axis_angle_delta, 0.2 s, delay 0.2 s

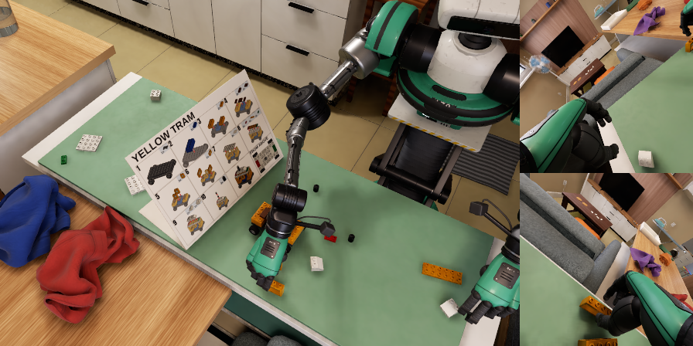R 726 -162 68, 0 0 -100, 100 9 0, 14, tips 15 26 125, 15 67 125, 6 43 74, -10 40 66, -22 39 60. L 582 235 163, 0 -1 -100, -100 6 0, 39, tips 15 -20 125, 24 -74 126, 6 -74 126, -10 -40 66, -21 -39 59. Base. Camera 1104 48 1017, -52 -34 -78, -54 84 0

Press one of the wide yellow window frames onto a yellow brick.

right position: 0.1 0.0 -1.5; rotation: -0.36 -0.36 0.86 0.6; gripper: 1.4; thumb: 0.0 0.0 0.0; index: 0.0 0.1 0.0; middle: 0.0 0.0 0.1; ring: 0.1 0.0 0.0; little: 0.0 0.0 0.0
left gripper: 3.9; thumb: 0.0 -0.1 -0.1; index: 0.0 0.0 0.0; middle: 0.0 0.0 -0.1; ring: 0.0 0.0 0.0; little: 0.0 0.0 0.0
base: 0.0 0.0 0.0
